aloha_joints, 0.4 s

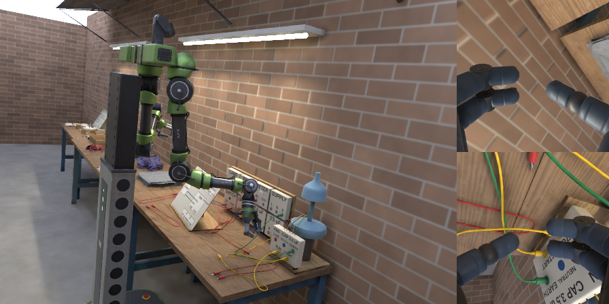R joints 30 0 89 -31 -91 -51, 425 -484 123, 35 -16 -92, 84 49 23, 24, tips 0 -21 129, 12 20 130, -12 20 130. L joints 59 -4 140 0 -105 -91, 354 497 424, 75 0 -66, -47 69 -55, 24, tips 0 21 130, 12 -20 131, -12 -20 131. Torso joints 822. Base. Camera -574 -1690 808, 54 82 -19, 84 -52 13
[1.022, -0.074, 2.442, 0.002, -1.829, -1.580, 0.19, 0.000, 0.021, 0.130, 0.012, -0.020, 0.131, -0.012, -0.020, 0.131, 0.515, -0.002, 1.560, -0.546, -1.582, -0.899, 0.19, 0.000, -0.021, 0.129, 0.012, 0.020, 0.130, -0.012, 0.020, 0.130, 0.822, 0.000, 0.000, 0.000]

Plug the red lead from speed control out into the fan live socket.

[1.024, -0.076, 2.448, 0.004, -1.831, -1.582, 0.19, 0.000, 0.021, 0.130, 0.012, -0.021, 0.131, -0.012, -0.020, 0.131, 0.519, -0.002, 1.561, -0.544, -1.580, -0.902, 0.19, 0.000, -0.021, 0.129, 0.012, 0.020, 0.130, -0.012, 0.020, 0.130, 0.822, 0.001, 0.002, 0.001]
